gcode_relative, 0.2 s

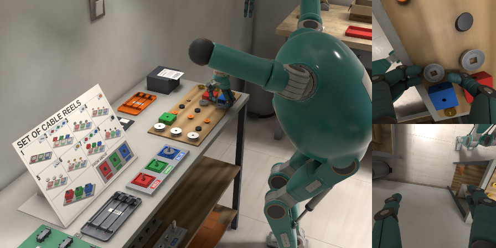R 334 -508 275, 0 0 -100, 0 100 0, 126, tips 0 -75 146, 12 74 147, -12 74 147. L 372 5 23, 0 0 -100, 82 -57 0, 43, tips 0 31 130, 12 -30 131, -12 -30 131. Base. Camera 58 1808 1058, 21 -82 -53, -97 -25 0

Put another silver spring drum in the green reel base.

T2 G91 G1 X-0.2 Y0.6 Z-7.6 A0.0 B0.1 C-0.4 S36.9
T2 M100 (thumb) 0.0 -5.1 0.7
T2 M100 (index) 0.0 4.7 0.1
T2 M100 (middle) 0.0 4.7 0.1
